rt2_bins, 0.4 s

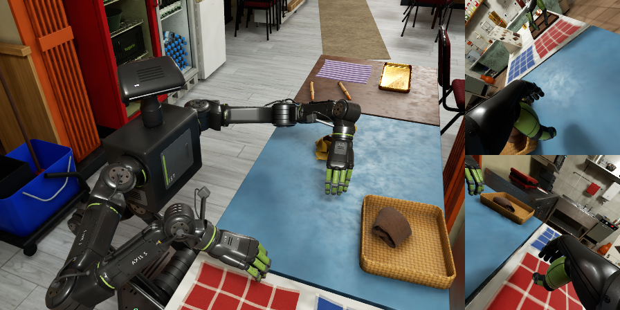R 478 -253 925, 18 24 -95, 95 21 23, 34, tips 15 22 124, 21 71 125, 4 71 125, -12 72 121, -27 74 109. L 561 157 906, 2 -1 -100, -18 98 -1, 72, tips 15 -3 124, 21 -90 125, 4 -91 125, -12 -91 122, -27 -89 109. Base. Camera 725 -786 1661, -39 72 -58, 89 46 -3

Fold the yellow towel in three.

0 131 131 128 132 127 129 164 128 128 128 128 128 128 128 128 128 128 128 128 128 128 128 118 130 127 131 130 114 63 128 128 128 128 128 128 128 128 128 128 128 128 128 128 128 128 128 128
